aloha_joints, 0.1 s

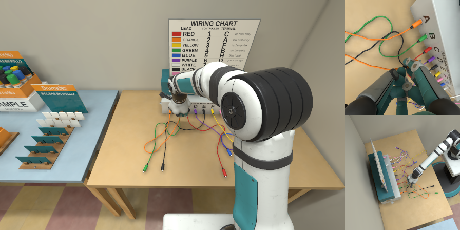R joints -18 20 103 -12 44 112, 616 147 959, 26 -6 -96, 6 -99 8, 20, tips 0 25 107, 17 -7 152, 10 16 152, 5 -10 125, 23 9 79. Torso joints 608. Base. Head 0 45. Camera 23 188 1557, 71 0 -71, 0 -100 0
[-0.319, 0.351, 1.805, -0.205, 0.767, 1.952, 0.13, 0.000, 0.025, 0.107, 0.017, -0.007, 0.152, 0.010, 0.016, 0.152, 0.005, -0.010, 0.125, 0.023, 0.009, 0.079, 0.608, 0.000, 0.000, 0.000, 0.001, 0.785]

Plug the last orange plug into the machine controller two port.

[-0.306, 0.402, 1.693, -0.152, 0.808, 1.810, 0.15, 0.000, 0.027, 0.099, 0.011, 0.000, 0.149, 0.010, 0.007, 0.149, 0.011, -0.016, 0.114, 0.020, 0.007, 0.092, 0.608, 0.000, 0.000, 0.000, 0.001, 0.785]
